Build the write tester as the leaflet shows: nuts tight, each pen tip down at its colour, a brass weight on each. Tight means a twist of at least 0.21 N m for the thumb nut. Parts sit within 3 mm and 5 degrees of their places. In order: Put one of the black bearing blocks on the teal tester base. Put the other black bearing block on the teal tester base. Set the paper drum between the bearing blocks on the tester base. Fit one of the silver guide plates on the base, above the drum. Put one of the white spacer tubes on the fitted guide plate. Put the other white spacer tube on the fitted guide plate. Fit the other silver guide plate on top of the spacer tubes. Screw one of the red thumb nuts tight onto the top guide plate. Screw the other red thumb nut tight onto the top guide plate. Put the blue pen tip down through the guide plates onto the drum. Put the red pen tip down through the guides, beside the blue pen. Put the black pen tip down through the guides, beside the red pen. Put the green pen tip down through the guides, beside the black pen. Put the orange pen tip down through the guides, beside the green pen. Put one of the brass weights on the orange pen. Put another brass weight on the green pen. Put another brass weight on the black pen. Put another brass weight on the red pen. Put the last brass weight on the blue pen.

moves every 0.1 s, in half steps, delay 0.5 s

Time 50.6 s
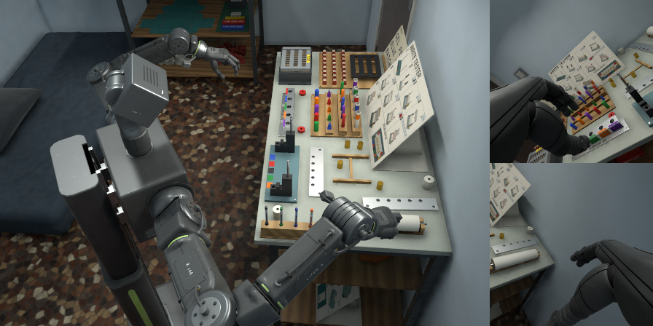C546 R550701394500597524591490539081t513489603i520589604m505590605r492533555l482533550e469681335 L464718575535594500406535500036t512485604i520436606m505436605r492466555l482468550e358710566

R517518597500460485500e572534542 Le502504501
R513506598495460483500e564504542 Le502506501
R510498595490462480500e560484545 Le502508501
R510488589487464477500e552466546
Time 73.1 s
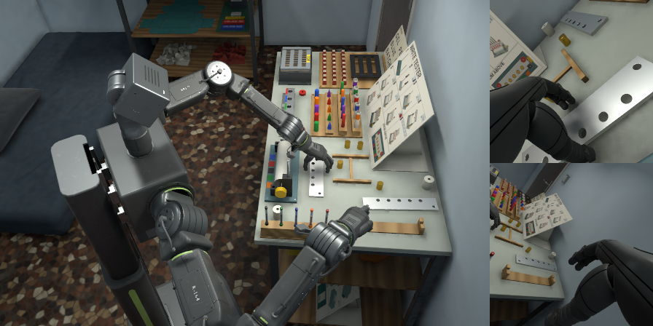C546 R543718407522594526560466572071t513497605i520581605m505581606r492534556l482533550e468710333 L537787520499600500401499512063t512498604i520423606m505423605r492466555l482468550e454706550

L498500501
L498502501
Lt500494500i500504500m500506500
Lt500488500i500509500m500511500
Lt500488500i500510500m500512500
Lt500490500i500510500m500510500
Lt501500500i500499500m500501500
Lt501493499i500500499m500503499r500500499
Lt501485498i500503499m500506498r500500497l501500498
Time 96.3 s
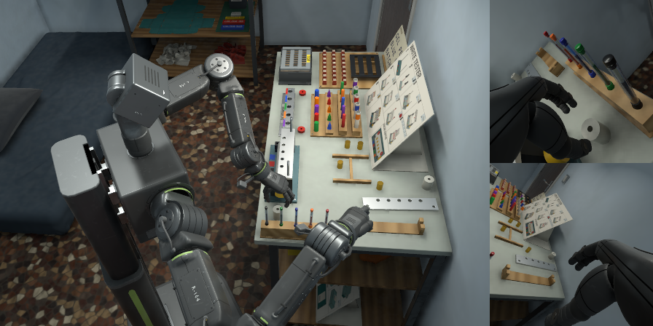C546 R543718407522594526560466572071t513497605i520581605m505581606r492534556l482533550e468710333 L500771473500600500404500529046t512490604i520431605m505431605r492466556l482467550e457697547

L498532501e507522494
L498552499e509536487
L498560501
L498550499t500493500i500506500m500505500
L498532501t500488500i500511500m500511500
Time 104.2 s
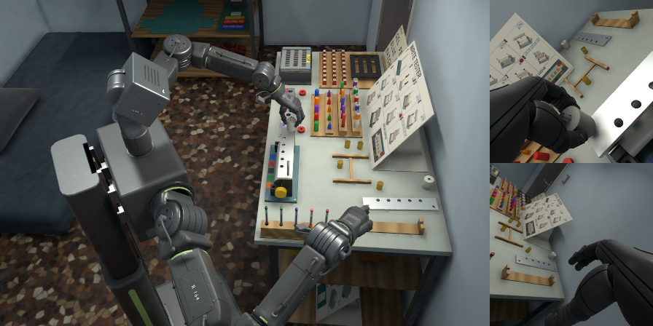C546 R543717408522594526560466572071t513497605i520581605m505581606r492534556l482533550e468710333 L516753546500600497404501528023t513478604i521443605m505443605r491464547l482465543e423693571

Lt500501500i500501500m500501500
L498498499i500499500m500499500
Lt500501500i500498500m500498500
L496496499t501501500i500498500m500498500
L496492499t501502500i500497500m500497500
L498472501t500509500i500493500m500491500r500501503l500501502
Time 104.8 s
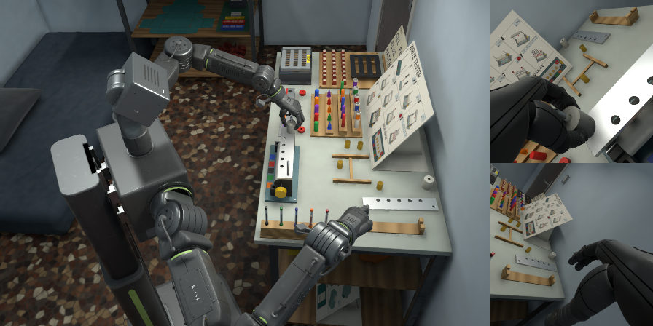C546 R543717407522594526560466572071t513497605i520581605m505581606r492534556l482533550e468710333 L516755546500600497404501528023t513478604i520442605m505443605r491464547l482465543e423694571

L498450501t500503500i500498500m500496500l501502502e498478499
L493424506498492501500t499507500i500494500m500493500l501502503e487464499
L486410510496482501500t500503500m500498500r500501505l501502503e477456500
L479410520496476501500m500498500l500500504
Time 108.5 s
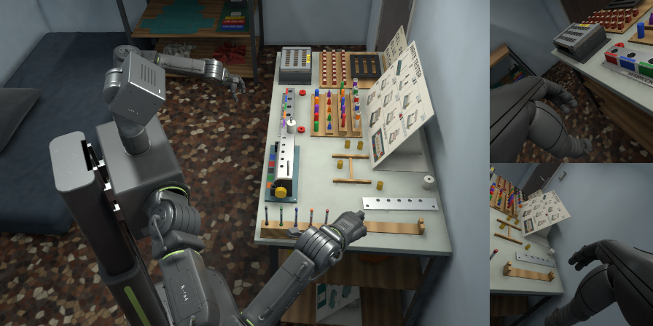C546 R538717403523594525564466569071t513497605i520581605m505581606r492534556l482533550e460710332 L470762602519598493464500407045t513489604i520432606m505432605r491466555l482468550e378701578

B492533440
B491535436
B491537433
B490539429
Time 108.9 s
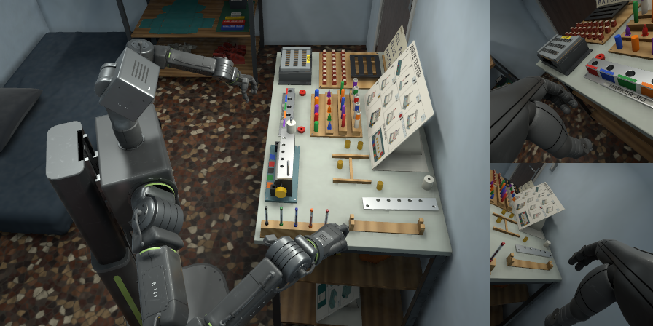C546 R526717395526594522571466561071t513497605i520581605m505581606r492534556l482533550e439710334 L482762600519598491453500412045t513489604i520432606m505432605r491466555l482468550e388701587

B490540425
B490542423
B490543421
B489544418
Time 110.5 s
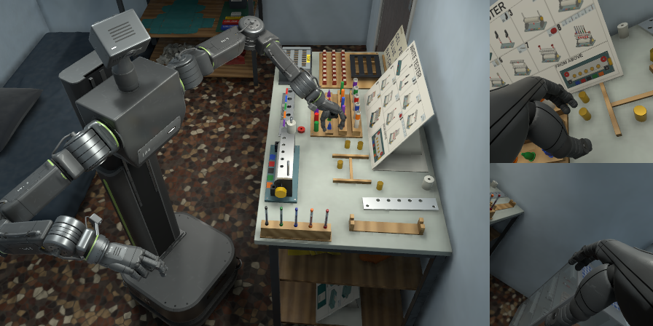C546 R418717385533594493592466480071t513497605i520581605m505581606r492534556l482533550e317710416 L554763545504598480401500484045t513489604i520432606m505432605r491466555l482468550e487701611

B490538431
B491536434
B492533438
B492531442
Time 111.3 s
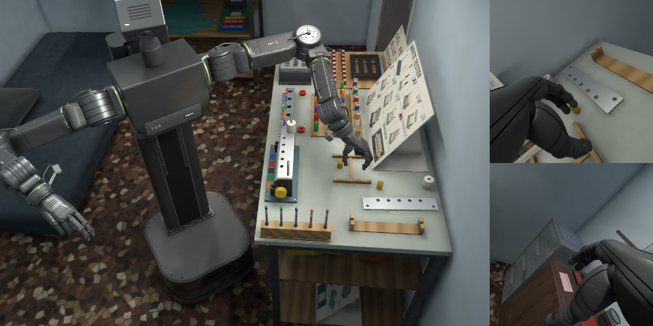C546 R372717417527594479574466442071t513497605i520581605m505581606r492534556l482533550e295710490 L565763499494598480404500530045t513489604i520432606m505432605r491466555l482468550e534701588

B495517468
B496514474
B497511480
B497508486
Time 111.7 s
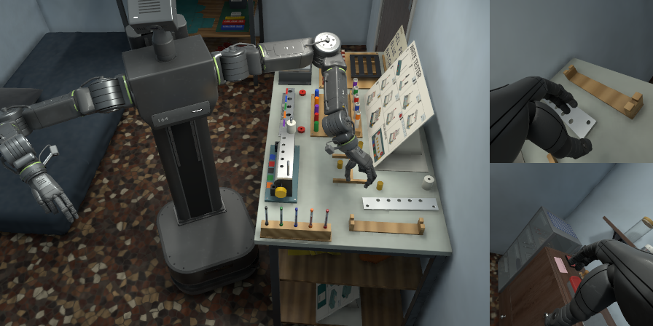C546 R360717432523594475563466430071t513497605i520581605m505581606r492534556l482533550e296710517 L564763482491598481411500545045t513489604i520432606m505432605r491466555l482468550e547701575

B498505492
hold
hold
hold
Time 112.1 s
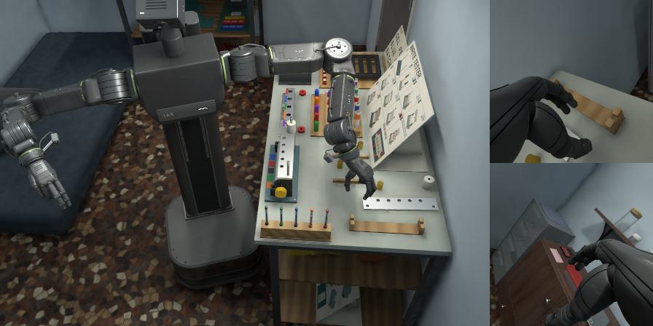C546 R353717443520594472556466424071t513497605i520581605m505581606r492534556l482533550e298710533 L561763472489598482416500554045t513489604i520432606m505432605r491466555l482468550e555701566

L525500501500492500500
L556502501498482501500
L593502499496468501500
L615504497494454502500
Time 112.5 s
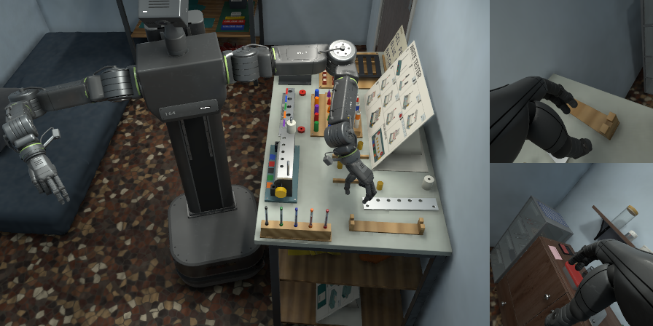C546 R352717446519594472554466423071t513497605i520581605m505581606r492534556l482533550e300710538 L561763469489598483417500556045t513489604i520432606m505432605r491466555l482468550e557701563

L624504499492442502500
L623506503492430502500
L616504513492422500500
L606504522491420498500
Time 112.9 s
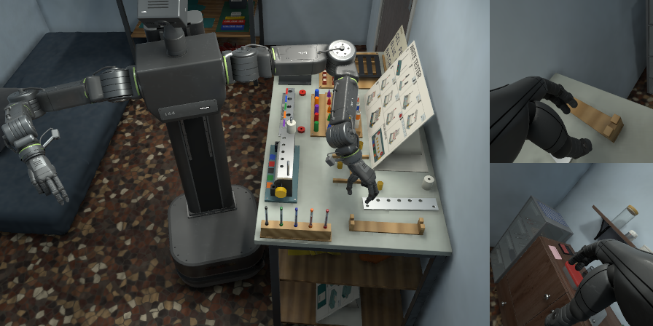C546 R352717446519594472554466423071t513497605i520581605m505581606r492534556l482533550e300710538 L564763469489598482415500553045t513489604i520432606m505432605r491466555l482468550e556701563

L596502531491418496500e493494454
L588502540491418496500e492496455
L585504551491418496500e490496457
L582504562490418494500
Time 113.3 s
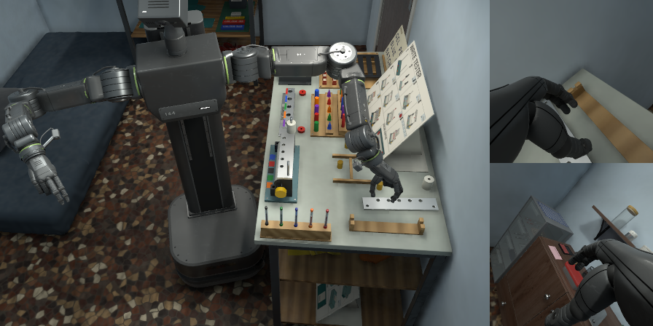C546 R352717446519594472554466423071t513497605i520581605m505581606r492534556l482533550e300710538 L583764468493597476403500526045t513489604i520432606m505432605r491466555l482468550e556701558

L582504577492420494500
L583506589492422494500
L583514595494432493500
L578522593496444495500
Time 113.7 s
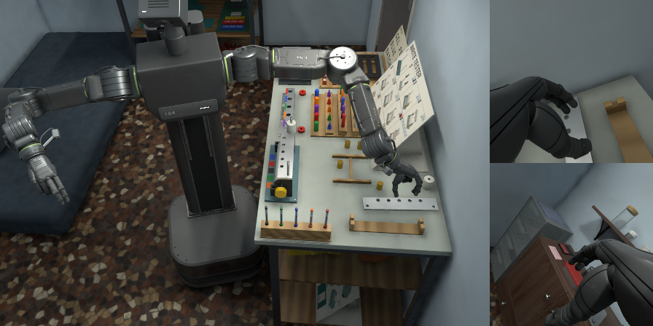C546 R352717446519594472554466423071t513497605i520581605m505581606r492534556l482533550e300710538 L600765472505596471402500481045t513489604i520432606m505432605r491466555l482467550e556700551

L558532573499460496500
L538536548499474496500
L517526524
L508514512
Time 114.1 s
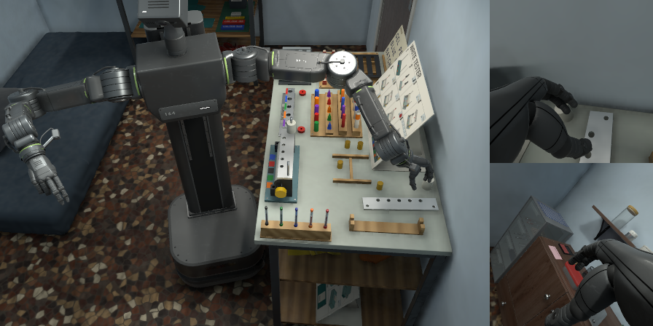C546 R352717446519594472554466423071t513497605i520581605m505581606r492534556l482533550e300710538 L615766483520594472420500440045t513489604i520432606m505432605r491466555l482467550e555701546

hold
hold
hold
hold
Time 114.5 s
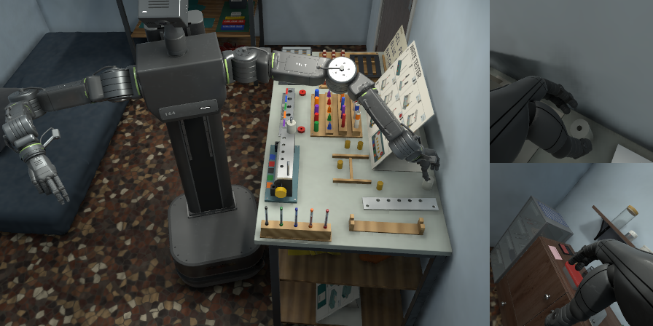C546 R352717446519594472554466423071t513497605i520581605m505581606r492534556l482533550e300710538 L626770496529593477438500421045t513489604i520432606m505432605r491466555l482467550e554704543

L499522502
L499546504
L499560504
L499558504t500497500i499503500m500503500
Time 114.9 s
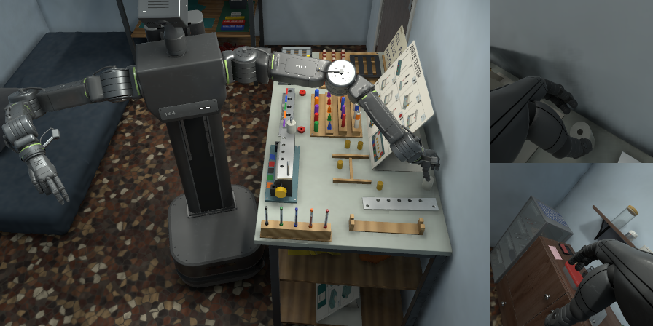C546 R352717446519594472554466423071t513497605i520581605m505581606r492534556l482533550e300710538 L627772497530593478440500420045t513489604i520432606m505432605r491466555l482467550e554705543

L499542502t500491500i499508500m500508500
Lt500488500i500512500m500512500
Lt500489500i500512500m500511500
Lt500497499i500503499m500502499l501500499
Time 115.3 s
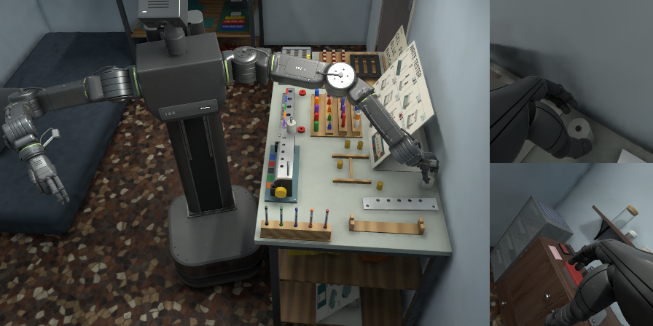C546 R352717446519594472554466423071t513497605i520581605m505581606r492534556l482533550e300710538 L627777497530593478440500420045t513489604i520432606m505432605r491466555l482467550e553707541

L501500502t500491497i499503498m500503498r500500498l501499498
L501500502t501484495i499505498m500505497
Lm500506498r500500497l501500498
Lt500491498i500505499l500500498
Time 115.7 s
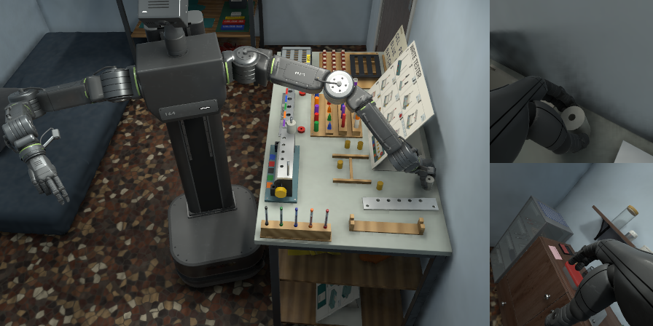C546 R352717446519594472554466423071t513497605i520581605m505581606r492534556l482533550e300710538 L627784497530593478440500420028t513481605i520441606m505441606r491466555l482467550e552711538

Lr500500498
Li499505499r500500498l500500498
L498486499500502500500t501485497i499507499m499508498r500500498
L496466495500504500500t501483495i499508498m499509497r500500498l500499498e507476509
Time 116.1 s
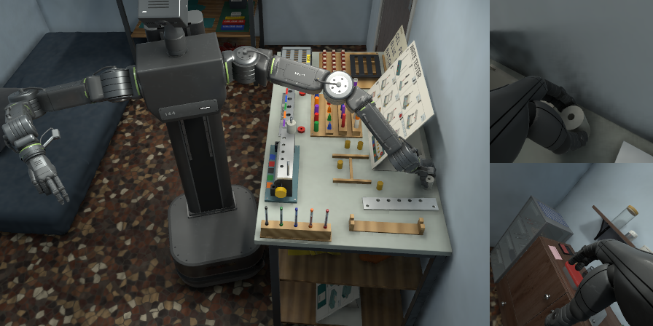C546 R352717446519594472554466423071t513497605i520581605m505581606r492534556l482533550e300710538 L627784497530593478440500420025t513479604i520442605m505441605r492466554l482467548e552711538

L489450476500510500500t501481495i499509498m500510497r500500498e507466509
L476442444500520500500i499509498m500511497r500500498l500499498
L463446413500530500500r500499498
L452454389500538500500
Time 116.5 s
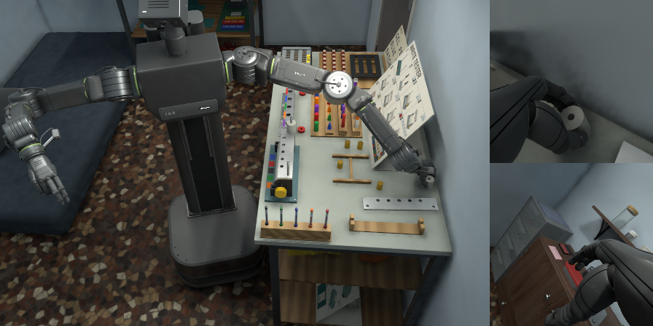C546 R352717446519594472554466423071t513497605i520581605m505581606r492534556l482533550e300710538 L627784497530593478440500420025t513479604i520442605m505441605r492466551l482467546e552711538

L446462382500546500500
L439466386498550501500
L431464403498554501500
Re500500500 L419462427498558501500t501480494i498509498m500511496r500499499l500499499e509470526
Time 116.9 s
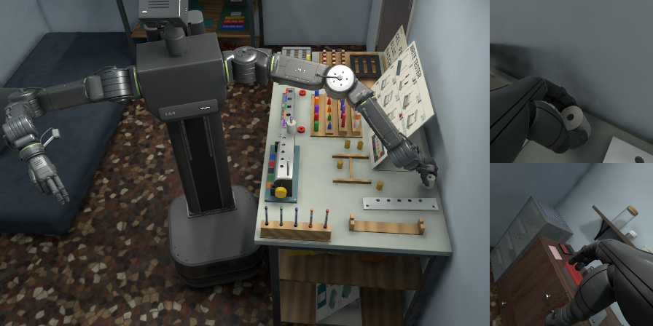C546 R352717446519594472554466423071t513497605i520581605m505581606r492534556l482533550e300710538 L625776492529593476435500424023t513478604i521443605m505442605r492466549l482466544e553707539

L411458456498562501500t501477492i498510497m500513495
L402456484498566501500t502475491i498512496m500514495
L400458507500568500500t502473490i498513496m500514494
L402458521498570501500i498512496
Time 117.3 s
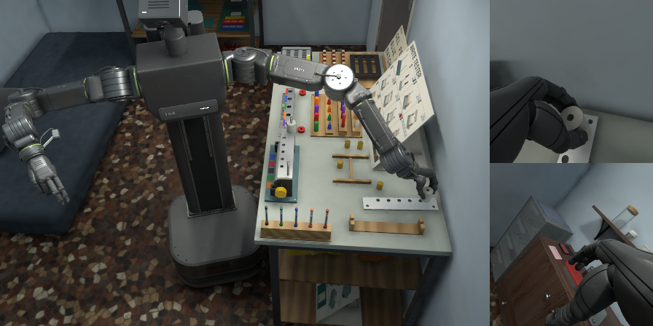C546 R352717446519594472554466423071t513497605i520581605m505581606r492534556l482533550e300710538 L616770473521593470418500443023t513479604i521444605m505442605r492465548l482466544e552704535

L406460528499572502500
L409462532499572502500
L411464531501574502500
L413464530500574500500
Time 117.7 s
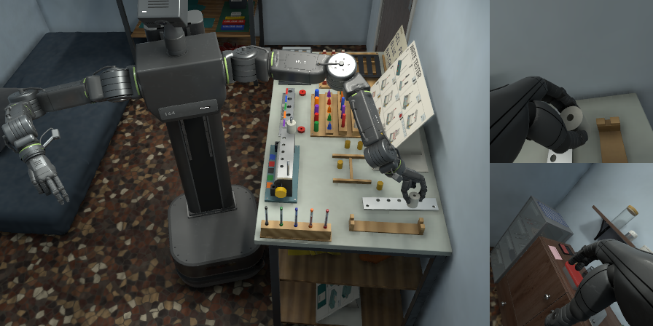C546 R352717446519594472554466423071t513497605i520581605m505581606r492534556l482533550e300710538 L601764465510593464403500475023t513478604i520444605m505442605r492464547l482465543e554700543

L415464530500574500500
L415464530498572501500e487526572
L413464530499572502500e487526566
L413464530499572502500e487526551
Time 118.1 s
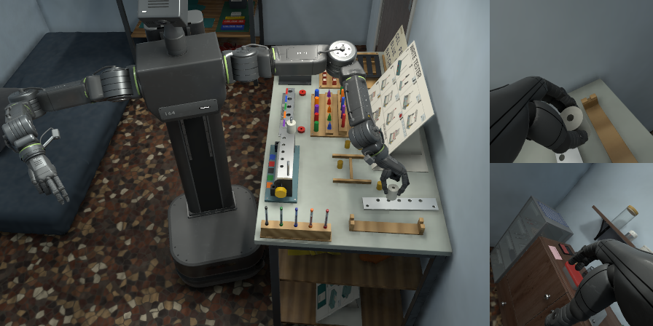C546 R352717446519594472554466423071t513497605i520581605m505581606r492534556l482533550e300710538 L585757469495593463401500515023t513478604i520444605m505442605r492464547l482465543e556700561

L409462530501574502500
L405460531501574502500
L397458533501572502500
L390456537499572502500
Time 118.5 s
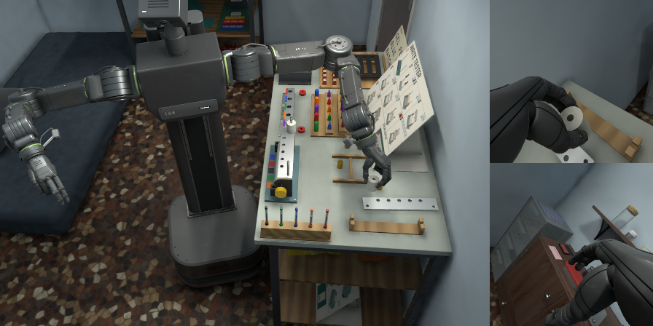C546 R352717446519594472554466423071t513497605i520581605m505581606r492534556l482533550e300710538 L571752474481593468415501553023t513478604i520444605m505442605r492464547l482465543e555704575

L380452540499570502500
L374450541501568502500
L371450542501562502500e499504502
L368450541501556502500e501506498
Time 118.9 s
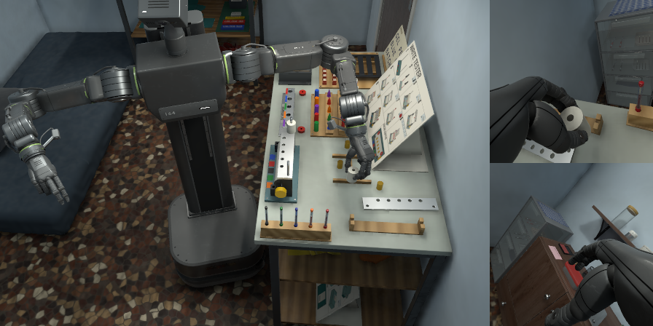C546 R352717446519594472554466423071t513497605i520581605m505581606r492534556l482533550e300710538 L555746479470593479443500582023t513478604i520444605m505442605r492464547l482465543e554707582

L374458541501548502500
L382474539501540502500
L405496533501530502500
L437522522503520503500
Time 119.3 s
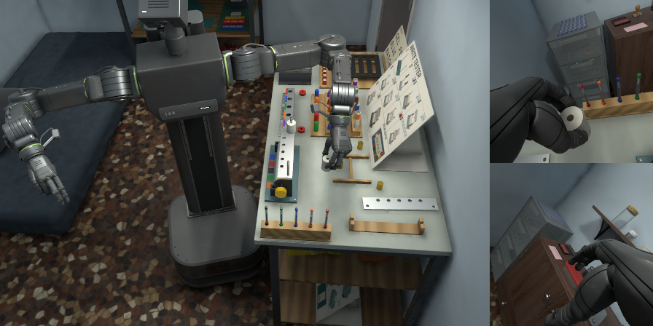C546 R352717446519594472554466423071t513497605i520581605m505581606r492534556l482533550e300710538 L536738485464593492478500598023t513478604i520444605m505442605r492464547l482465543e553708586

L468530513503512503500
L487524506t500476491i499510497m500512495
Lt500481494i499507498m500510497
hold
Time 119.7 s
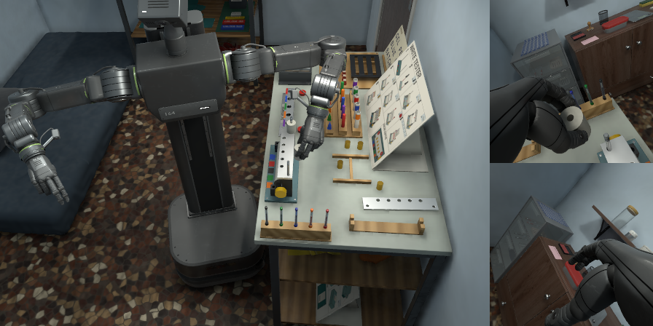C546 R352717446519594472554466423071t513497605i520581605m505581606r492534556l482533550e300710538 L516732491464593501504501600023t513478604i520444605m505442605r492464547l482465543e553708585

hold
hold
L499500502499500498500
L499502504498500494500
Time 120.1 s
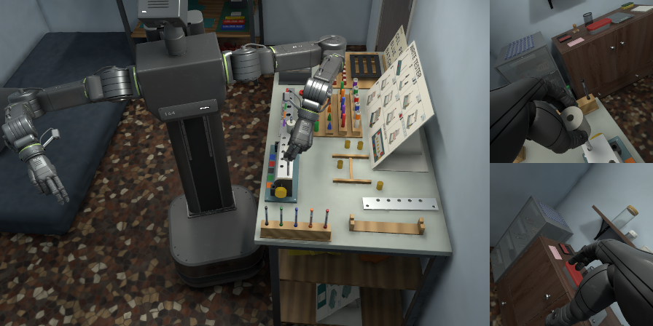C546 R352717446519594472554466423071t513497605i520581605m505581606r492534556l482533550e300710538 L510736493463593505511500599023t513478604i520444605m505442605r492464547l482465543e553708585

L497504505498500492500
L497506505497500490500
L497506503497500490500
L497508503
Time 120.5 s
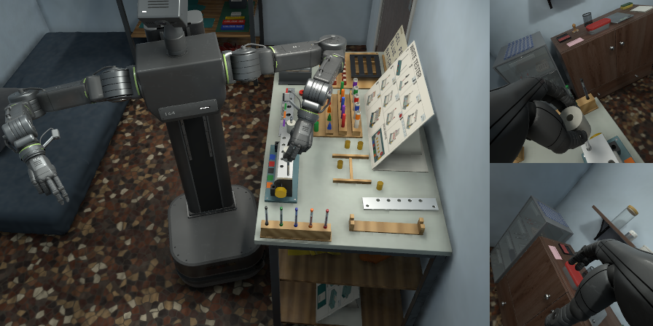C546 R352717446519594472554466423071t513497605i520581605m505581606r492534556l482533550e300710538 L510736493463593505511500599023t513478604i520444605m506442605r492464547l482465543e553708585

L499510502
L499514502
L501514504
L501514502
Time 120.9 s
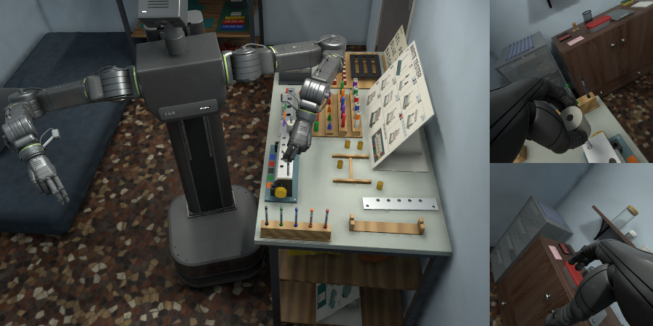C546 R352717446519594472554466423071t513497605i520581605m505581606r492534556l482533550e300710538 L510737494467594504511500599023t513478604i520444605m506442605r492464547l482465543e553708585

L501512502
L499512502
L499512502
L499512502
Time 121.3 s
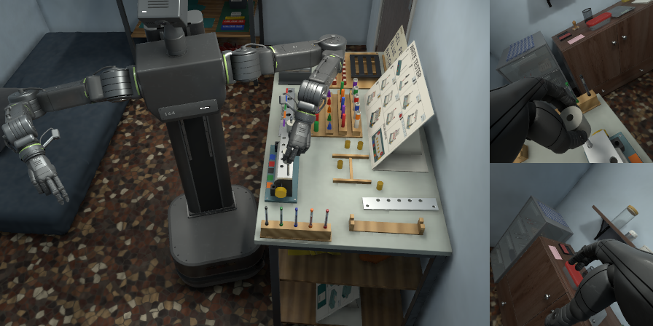C546 R352717446519594472554466423071t513497605i520581605m505581606r492534556l482533550e300710538 L509739494469595503511500599023t513478604i520444605m506442605r492464547l482465543e553708585

L501512502
L501514502
L499514502
L499512502t502481494m499512495
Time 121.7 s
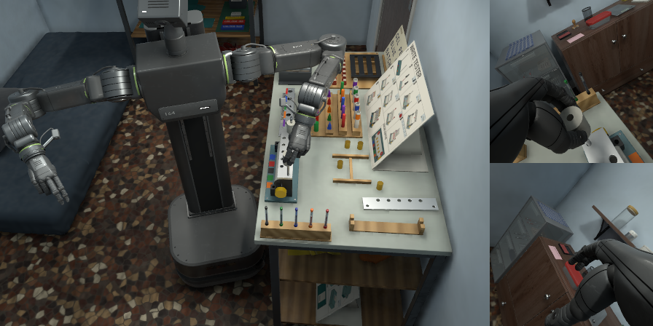C546 R352717446519594472554466423071t513497605i520581605m505581606r492534556l482533550e300710538 L509742494469595503511501599023t513478604i520444605m506442605r492464547l482465543e553708585

L499510502
hold
Lm500511496
Lt501481494
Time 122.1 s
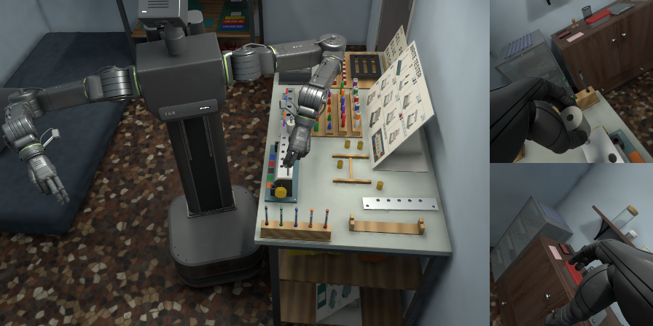C546 R352717446519594472554466423071t513497605i520581605m505581606r492534556l482533550e300710538 L509744494469595503512501599023t513478604i520444605m505442605r492464547l482465543e553708585

hold
hold
L499516502
L499534502e499504498
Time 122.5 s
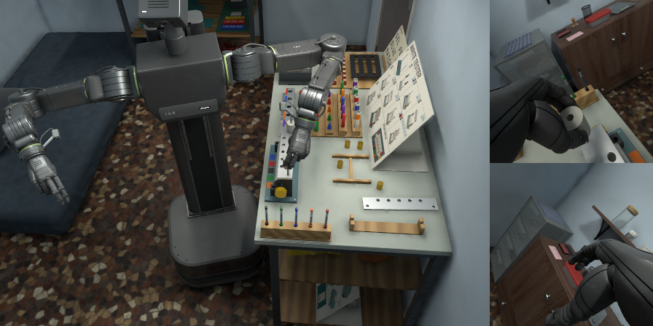C546 R352717446519594472554466423071t513497605i520581605m505581606r492534556l482533550e300710538 L509746494469595503511501599023t513478604i520444605m504442605r492464547l482465543e553708586

L499544502e499504498
L499546502t501479493i498509497m500512495e499506498
L499538502t501476492i498511497m500514495
L499530502t502473490i498512497m500515494
L499518502t501477492i499510497m500513495
Lt501480494i499508498m500511496
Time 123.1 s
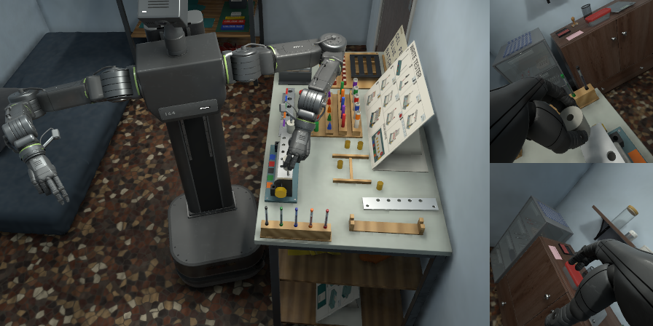C546 R352717446519594472554466423071t513497605i520581605m505581606r492534556l482533550e300710538 L509748494469595503511500599023t513478604i520444605m505442605r492464547l482465543e553708586

Lt500481494i499507498
hold
Lt501480494i499508498
Lt501481494i499507498
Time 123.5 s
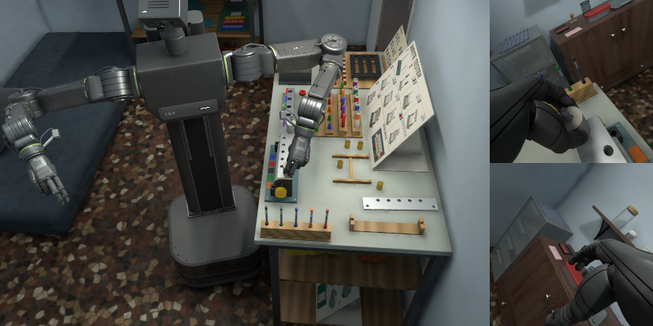C546 R352717446519594472554466423071t513497605i520581605m505581606r492534556l482533550e300710538 L509755494469595503511501599023t513478604i519444605m505442605r492464547l482465543e553708585

Lt500490498i500504499m500506498
L501498502t499500500i499500500m500501500
Lt500501500i500499500m500499500
L501496502t500501500i500498500m500499500
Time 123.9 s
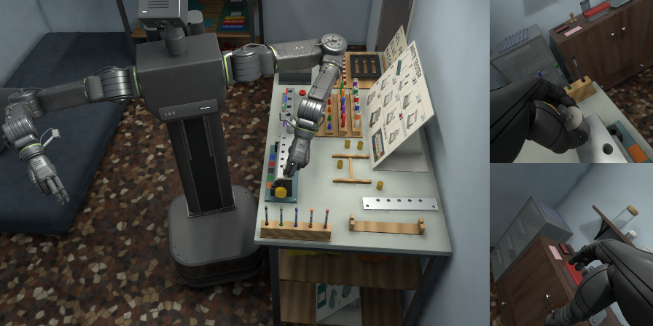C546 R352717446519594472554466423071t513497605i520581605m505581606r492534556l482533550e300710538 L509756494469595503511501599023t513478604i520444605m504442605r492464547l482465543e553708585

Lt500501500i500498500m500498500
L501496502t500502500i500497500m500497500
L499486502t500509500i500492500m500492500r500500502l500501503
L499468502t500508500m501493500r500501503
L508458500t500504500i500496500m501497500r500502504l501502505
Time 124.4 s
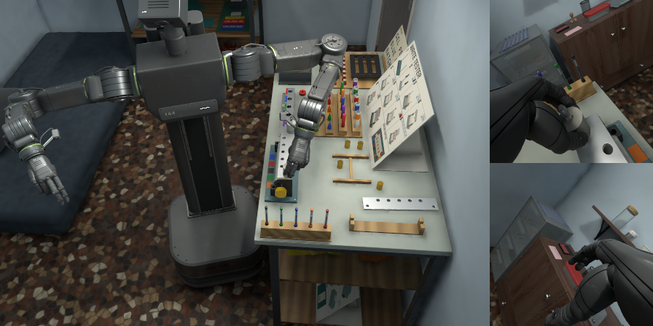C546 R352717446519594472554466423071t513497605i520581605m505581606r492534556l482533550e300710538 L509756494469595503512500599026t512480605i520443605m504441605r492464547l482465543e553708585

L522458498t500505500i500494500m501495500r500501505l500500503
L550472494499500498500t500510500i500489500m500490500r500500503
L582490490501500496500r500500503l500500501
L608508485500500492500i500493500l500500501e499506502
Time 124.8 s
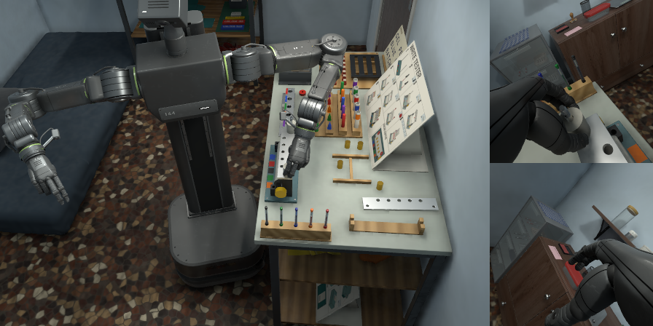C546 R352717446519594472554466423071t513497605i520581605m505581606r492534556l482533550e300710538 L509755494469595503511500599033t512483605i520439605m504437605r492464547l482465543e553708585

L622518483499500490500l501501502
L628526483499498488500r500500501
L630530482498498486500
L632532482498498484500
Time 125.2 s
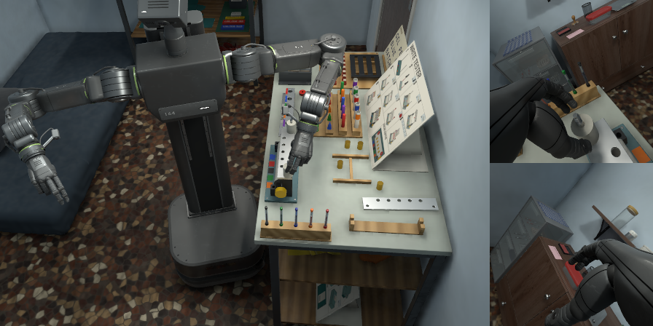C546 R352717446519594472554466423071t513497605i520581605m505581606r492534556l482533550e300710538 L512749493469595503511501599050t512492605i520430606m505429605r492466553l482466548e552708586

L631532480497498482500
L630534481498496480500
L630536482498496478500
L630536482498496478500
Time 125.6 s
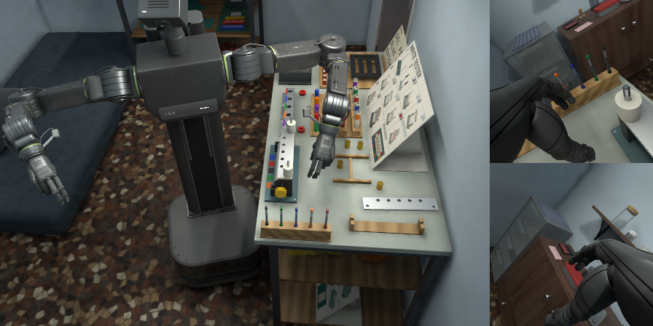C546 R352717446519594472554466423071t513497605i520581605m505581606r492534556l482533550e300710538 L531751490473596503511500599063t512498605i520423606m505423605r492466555l482467549e552709586

L630538482498498480500
L630538482499498482500
L630542481500498484500
L628544481498498486500
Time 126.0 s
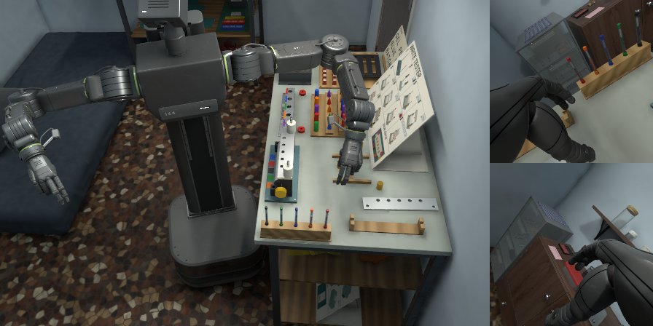C546 R352717446519594472554466423071t513497605i520581605m505581606r492534556l482533550e300710538 L553756487481598502510500599063t512498605i520423606m505423605r492466555l482467550e554707582

L622548483498498486500
L604548486
L573548488
L543538492498498494500
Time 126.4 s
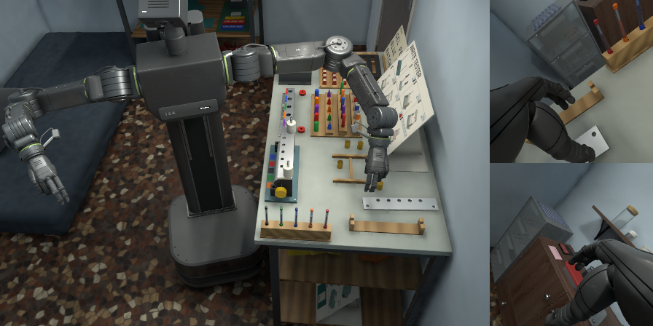C546 R352717446519594472554466423071t513497605i520581605m505581606r492534556l482533550e300710538 L574762483491600501509500600063t512498605i520423606m505423605r492466555l482467550e556704573

L520524497
hold
hold
hold
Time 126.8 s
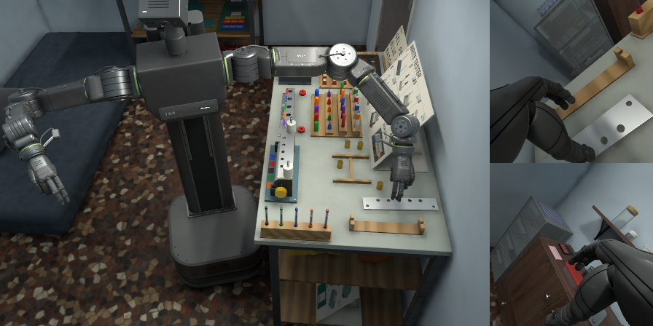C546 R352717446519594472554466423071t513497605i520581605m505581606r492534556l482533550e300710538 L594770480497600500508500600063t512498605i520423606m505423605r492466555l482467550e556703558

hold
L499516502e498516499
L499534504e496524493
L500548506e493530490
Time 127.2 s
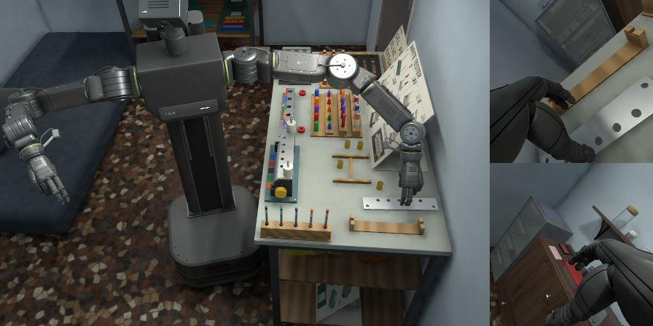C546 R352717446519594472554466423071t513497605i520581605m505581606r492534556l482533550e300711538 L600775479499600500508500600063t512498605i520423606m505423605r492466555l482467550e556705551

L499550504e494534485
L499548504501500498500e494532485
L501542504e492532486
L499528502
